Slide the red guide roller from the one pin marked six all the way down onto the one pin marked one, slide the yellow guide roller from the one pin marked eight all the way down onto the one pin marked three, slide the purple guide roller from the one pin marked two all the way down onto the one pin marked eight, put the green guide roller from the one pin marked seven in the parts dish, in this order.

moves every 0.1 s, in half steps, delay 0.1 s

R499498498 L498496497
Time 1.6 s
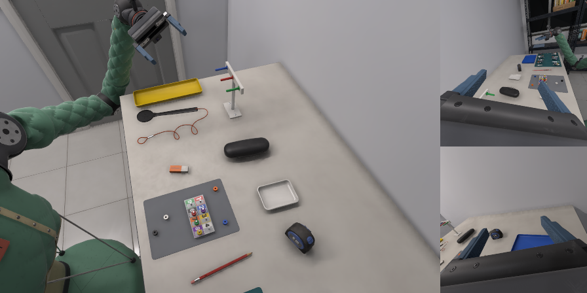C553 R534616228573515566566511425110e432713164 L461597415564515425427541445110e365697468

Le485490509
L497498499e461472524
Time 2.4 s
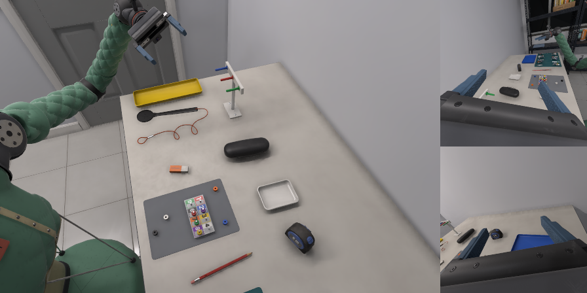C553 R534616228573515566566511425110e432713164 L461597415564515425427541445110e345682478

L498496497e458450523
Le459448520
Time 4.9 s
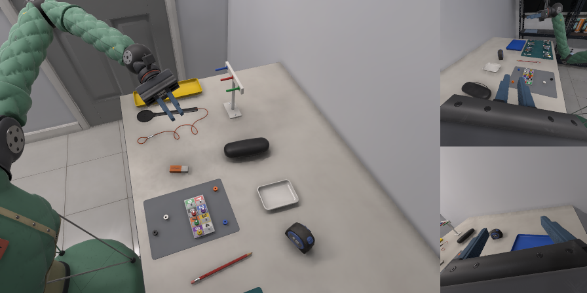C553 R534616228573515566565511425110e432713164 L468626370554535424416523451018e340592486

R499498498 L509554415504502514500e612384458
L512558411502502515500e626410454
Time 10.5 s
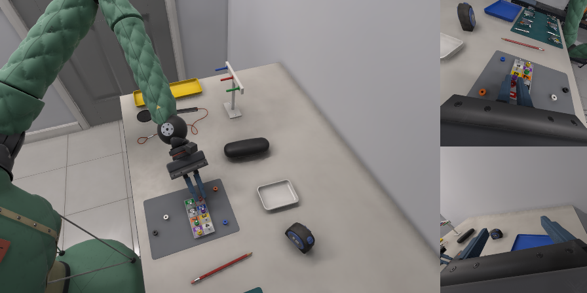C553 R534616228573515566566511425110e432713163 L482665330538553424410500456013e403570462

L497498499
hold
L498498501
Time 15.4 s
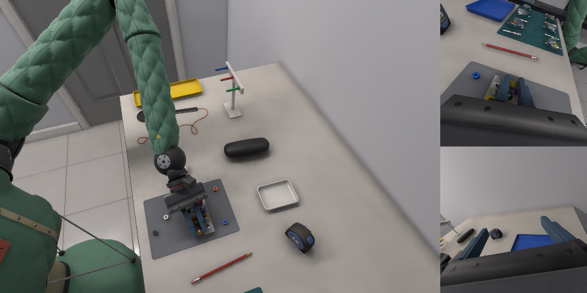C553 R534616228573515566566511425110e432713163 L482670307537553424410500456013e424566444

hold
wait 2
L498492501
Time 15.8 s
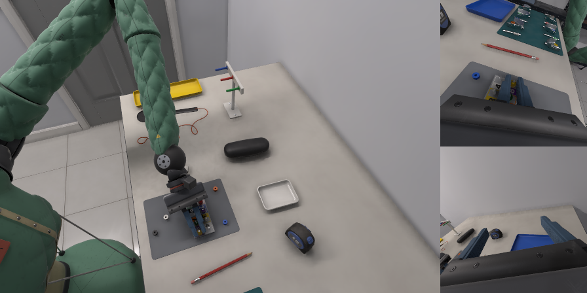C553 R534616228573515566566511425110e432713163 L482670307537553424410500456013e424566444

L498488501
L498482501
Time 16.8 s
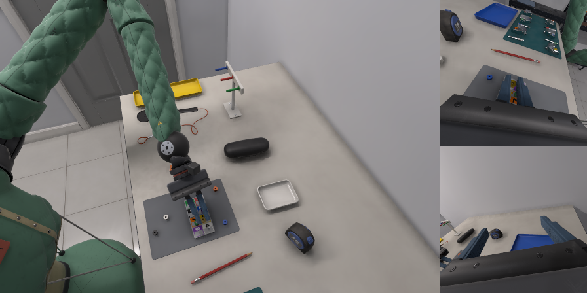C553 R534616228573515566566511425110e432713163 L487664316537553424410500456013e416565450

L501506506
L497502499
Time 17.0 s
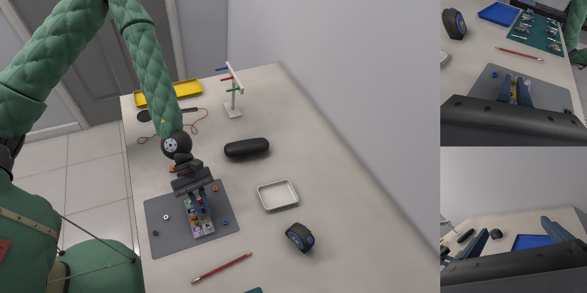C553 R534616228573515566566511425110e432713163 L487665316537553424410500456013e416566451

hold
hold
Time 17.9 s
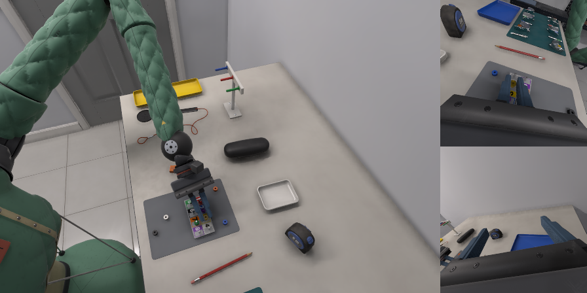C553 R534616228573515566566511425110e432713163 L487667316537553424410500456013e417568451

L498508501
L498508501
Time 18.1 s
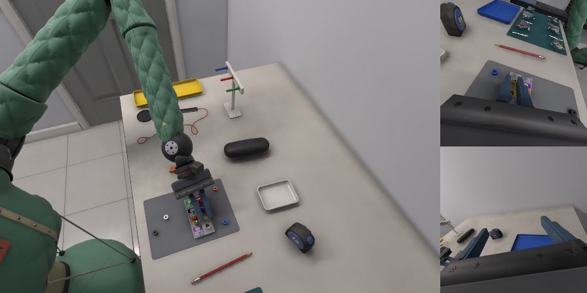C553 R534616228573515566566511425110e432713163 L487669316537553424410500456013e418568451

L498508501
L498508501
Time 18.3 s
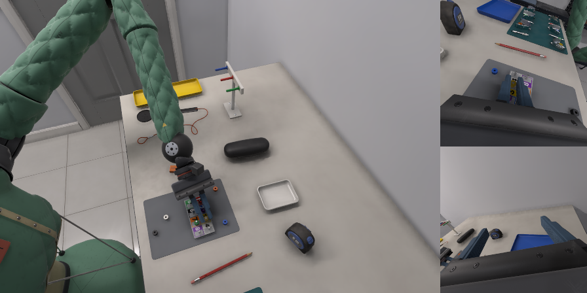C553 R534616228573515566566511425110e432713163 L487669316537553424410500456013e418569451

L498504501
L497500502
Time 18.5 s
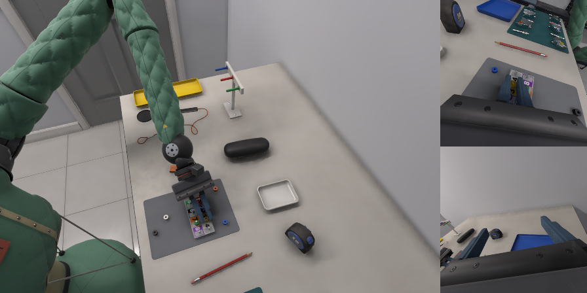C553 R534616228573515566566511425110e432713163 L487670316537553424410500456013e419570451

hold
hold
L498498501500500500510
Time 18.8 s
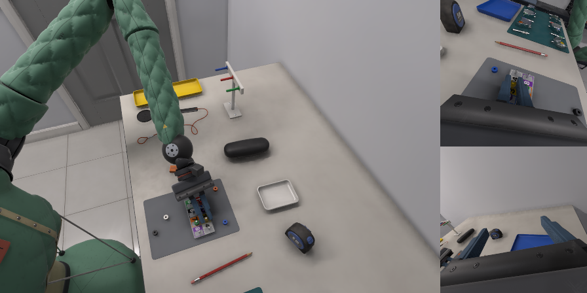C553 R534616228573515566566511425110e432713163 L487670316538553424410500456013e419570451

L498498501500500500506
hold
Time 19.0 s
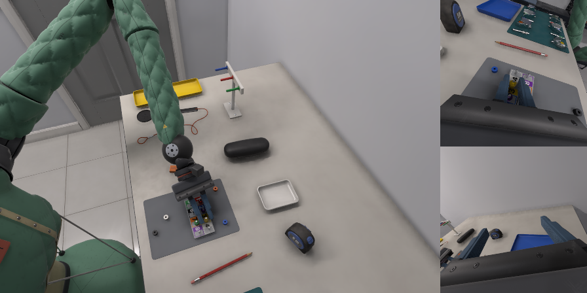C553 R534616228573515566566511425110e432713163 L487670316538553424410500456022e419570451

hold
hold
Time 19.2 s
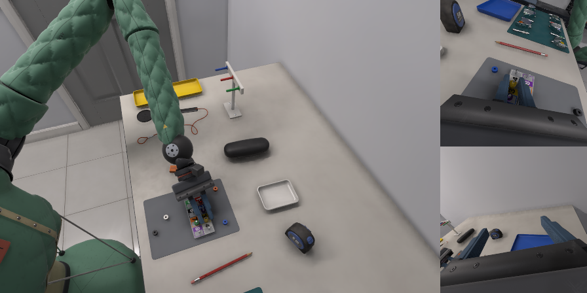C553 R534616228573515566566511425110e432713163 L487670316538553424410500456019e419570451

hold
L497492502
L497486502
L498480501
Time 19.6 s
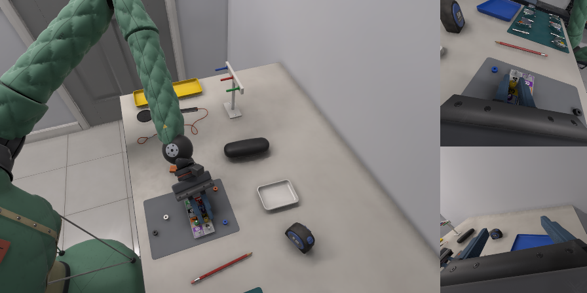C553 R534616228573515566566511425110e432713163 L487669316538553424410500456019e418569451

L498474501
L495472508
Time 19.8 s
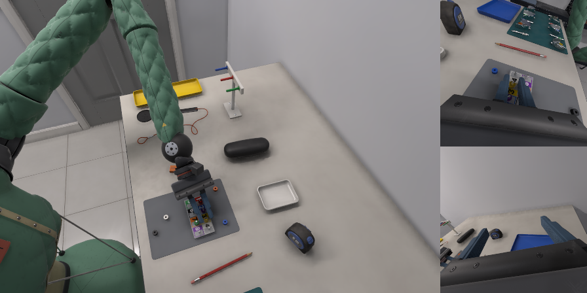C553 R534616228573515566566511425110e432713163 L487668316538553424410500456019e417567451

L490476522
L486488532
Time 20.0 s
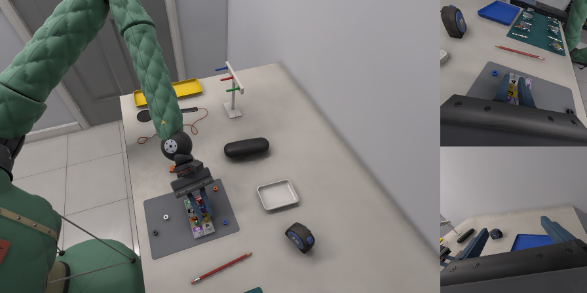C553 R534616228573515566566511425110e432713163 L486665317538553424410500456019e413566453

L486504532
L493508523
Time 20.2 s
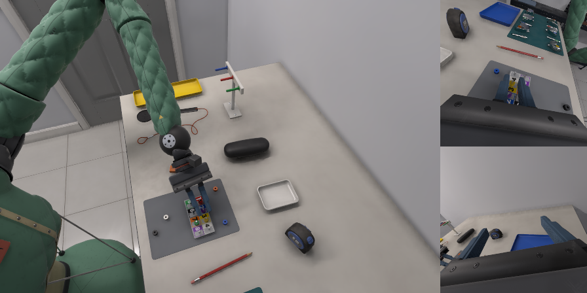C553 R534616228573515566566511425110e432713163 L485664321538553424410500456019e410567456

L497504511
hold
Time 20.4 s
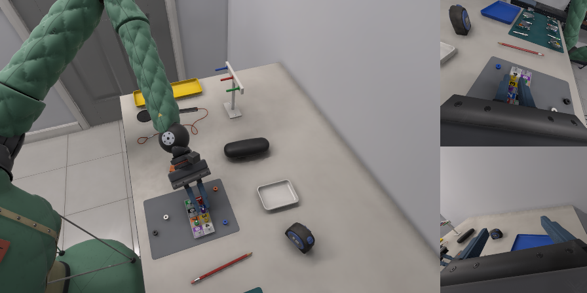C553 R534616228573515566566511425110e432713163 L484666323538553424410500456019e410568457

L497498499
hold
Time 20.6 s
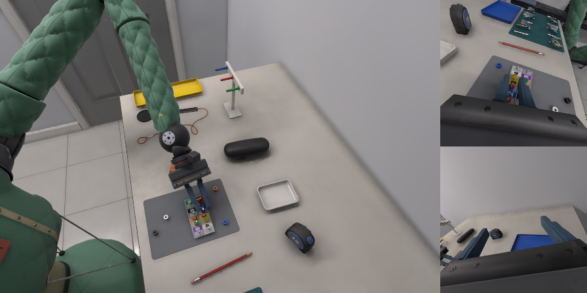C553 R534616228573515566566511425110e432713163 L485666323538553424410500456019e410568457

L498500501
L498506501
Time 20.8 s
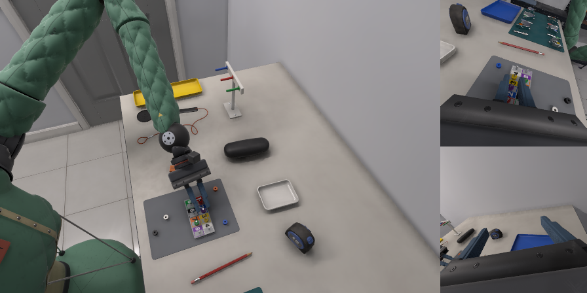C553 R534616228573515566566511425110e432713163 L484666323538553424410500456019e410568457

L498512501
L498514501
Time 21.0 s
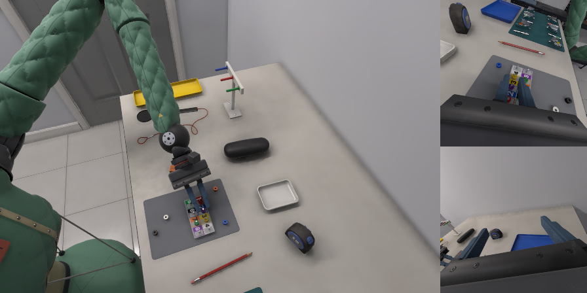C553 R534616228573515566566511425110e432713163 L484667323538553424410500456019e411569457

L498512501
L498508501
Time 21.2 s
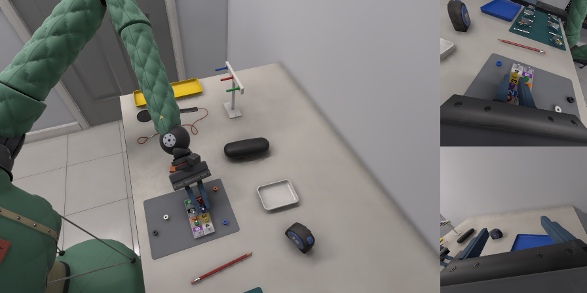C553 R534616228573515566566511425110e432713163 L484669323537553424410500456019e412571457

L497504502
hold
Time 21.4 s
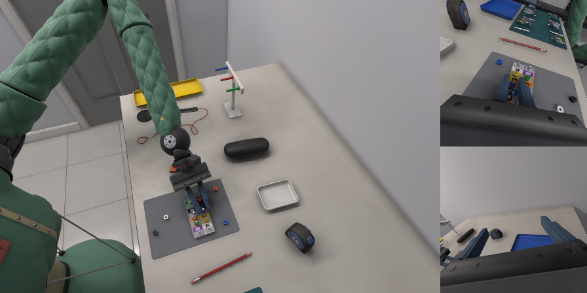C553 R534616228573515566566511425110e432713163 L485670323538553424410500456019e412571457

hold
L497498499500500500481
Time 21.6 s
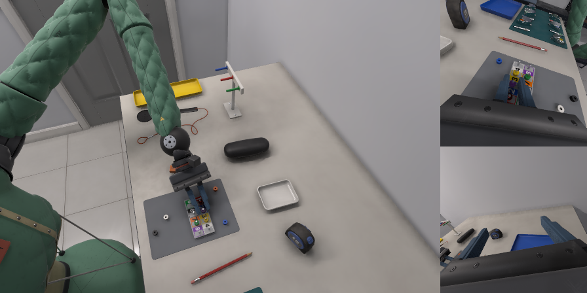C553 R534616228573515566566511425110e432713163 L484670323538553424410500456019e412572457

hold
hold
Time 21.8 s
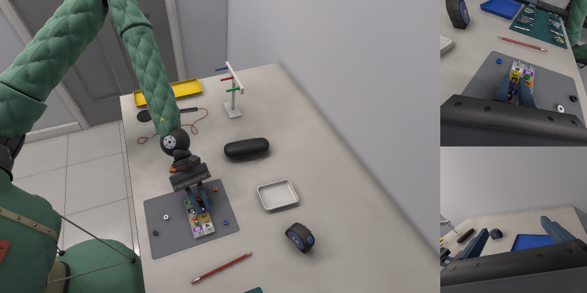C553 R534616228573515566566511425110e432713163 L484670323537553424410500456013e412571457

L498496501
hold
hold
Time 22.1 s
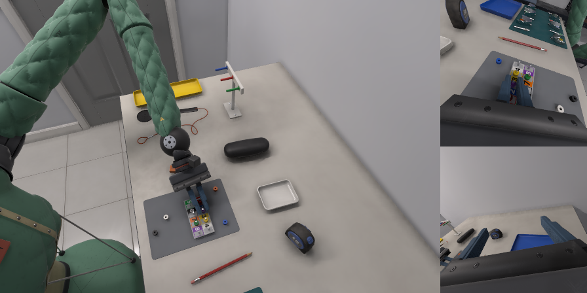C553 R534616228573515566566511425110e432713163 L484670323537553424410500456013e412571457

hold
L498492501
L498488501
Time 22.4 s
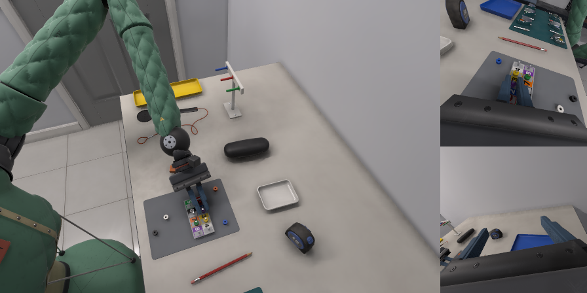C553 R534616228573515566566511425110e432713163 L484669323537553424410500456013e412571457

L498482501
L498476501
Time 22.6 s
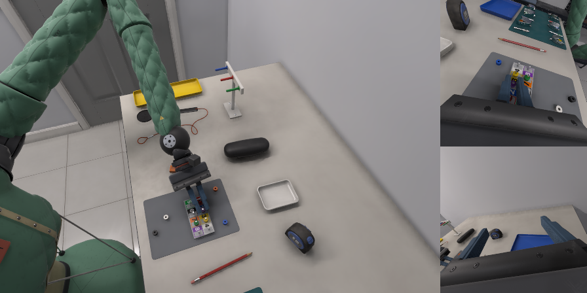C553 R534616228573515566566511425110e432713163 L484667323537553424410500456013e411570457

L498474501
L499476498
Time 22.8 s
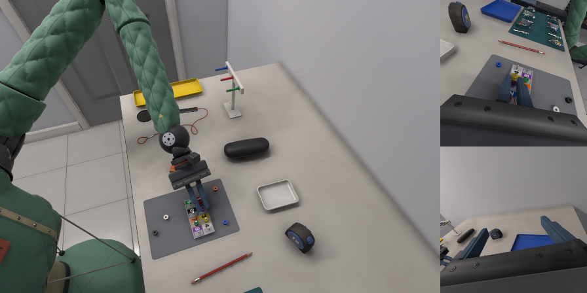C553 R534616228573515566566511425110e432713163 L484665323538553424410500456013e410568457

L495482484
L492488467
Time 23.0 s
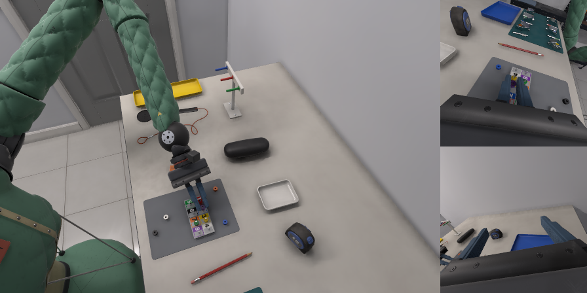C553 R534616228573515566566511425110e432713163 L484663320537553424410500456013e410566455

L491494450
L491498438
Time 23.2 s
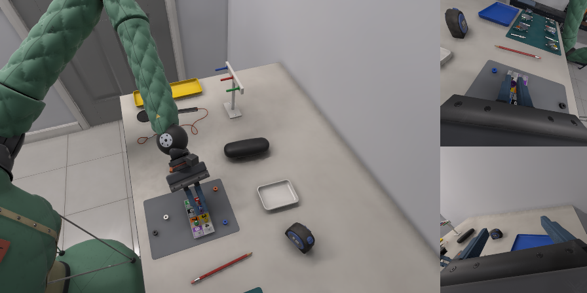C553 R534616228573515566566511425110e432713163 L483663316537553424410500456013e414563451

L490502445e552500459
L491504461
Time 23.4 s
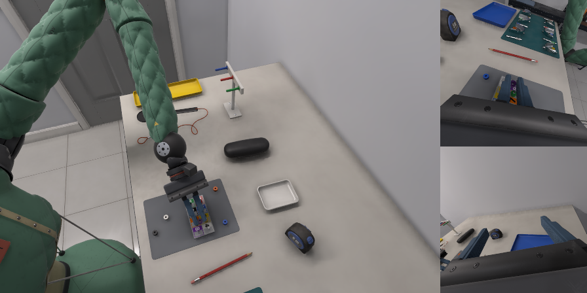C553 R534616228573515566566511425110e432713163 L483664309538554424410500455013e419562446

L493506481
L497506495
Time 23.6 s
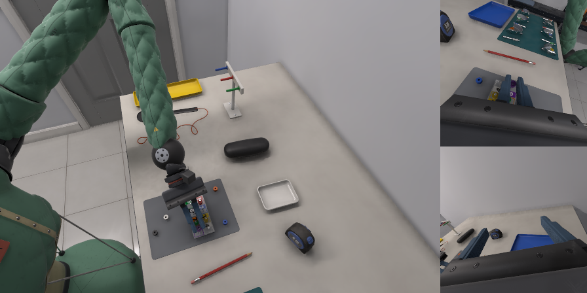C553 R534616228573515566566511425110e432713163 L482665307538553424410500456013e422562444

hold
hold
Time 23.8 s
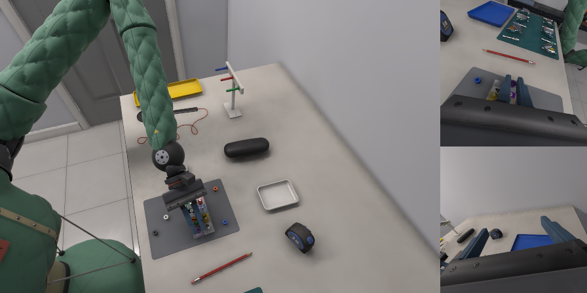C553 R534616228573515566566511425110e432713163 L482665307538553424410500456013e422563444

hold
L497498502
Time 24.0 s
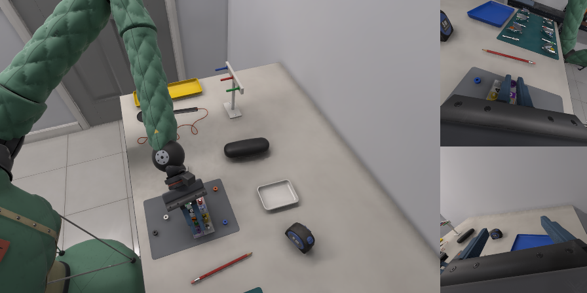C553 R534616228573515566565511425110e432713163 L482665307537553424410500456013e422562443

L498500504
L499504503
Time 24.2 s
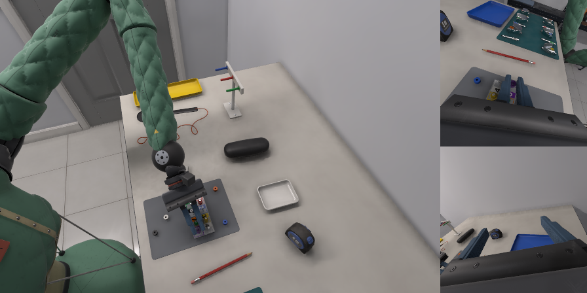C553 R534616228573515566566511425110e432713163 L482666307538553424410500456013e422563444

L499506503
L498506501
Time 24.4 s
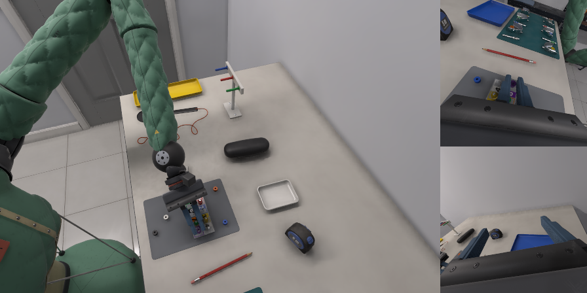C553 R534616228573515566566511425110e432713163 L482667307537553424410500456013e423564444

L497506502
L497508502
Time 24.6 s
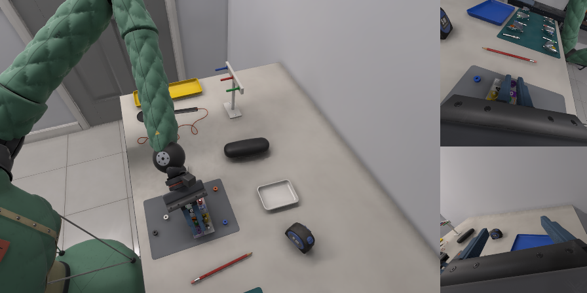C553 R534616228573515566566511425110e432713163 L482668307538553424410500456013e423564444

L498508501
L498508501
